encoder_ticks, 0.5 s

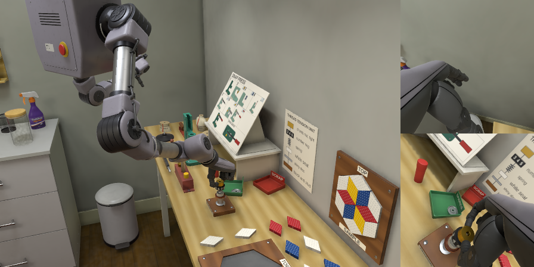R joints -46 27 109 -7 -30 43, 226 -407 104, 0 0 -100, 97 -22 0, 11, tips 15 27 108, 22 62 109, 5 44 63, -12 41 57, -28 39 52. L joints 17 5 91 -35 -87 92, 546 417 300, 38 6 -92, 2 -100 -5, 96, tips 15 12 123, 26 -105 124, 5 -106 125, -16 -106 122, -40 -102 103. Torso joints 678. Camera -637 -1060 779, 70 60 -40, 64 -77 -4
1528,2352,3290,1969,1706,2534,11,15,27,108,22,62,109,5,44,63,-12,41,57,-28,39,52,2243,2105,3088,1647,1058,3099,96,15,12,123,26,-105,124,5,-106,125,-16,-106,122,-40,-102,103,678

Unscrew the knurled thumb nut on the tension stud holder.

1533,2586,3304,2727,1751,1662,0,17,38,104,21,51,104,5,45,62,-12,42,56,-27,40,51,2243,2105,3088,1647,1058,3099,96,15,12,123,26,-105,124,5,-106,125,-16,-106,122,-40,-102,103,678
